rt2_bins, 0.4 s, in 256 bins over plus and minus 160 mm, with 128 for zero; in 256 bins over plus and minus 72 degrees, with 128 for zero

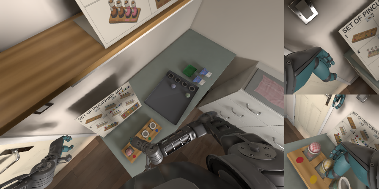R 150 41 97, 0 0 -100, 69 72 0, 48, tips 15 15 125, 24 78 125, 6 78 125, -10 40 63. L 296 429 209, 0 2 -100, -96 -28 -1, 29, tips 15 -25 124, 24 -69 125, 6 -69 126, -10 -40 66. Base. Head -19 69. Camera 213 -18 872, 34 -12 -93, -33 -94 0

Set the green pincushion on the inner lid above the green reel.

0 128 128 133 128 128 128 126 128 128 128 128 128 128 128 128 128 128 128 128 128 128 128 128 128 128 177 128 128 128 128 128 128 128 128 128 128 128 128 128 128 128 128 128
